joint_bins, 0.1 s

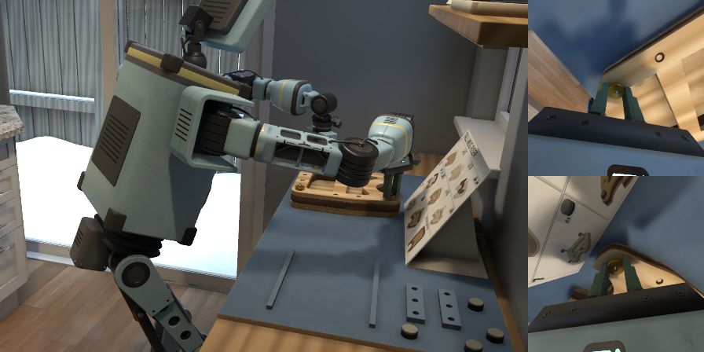R joints 98 38 -70 73 -104 98 116, 598 -293 81, 0 0 -100, -99 -11 0, 26. L joints 113 9 -96 70 93 -85 -117, 556 19 81, 0 0 -100, 3 -100 0, 26. Torso joints 450. Base. Camera -507 -1392 638, 49 81 -33, 86 -50 5

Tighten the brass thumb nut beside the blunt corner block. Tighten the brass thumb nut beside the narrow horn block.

126 127 131 128 126 129 170 54 126 128 131 128 126 126 84 54 128 128 128 128
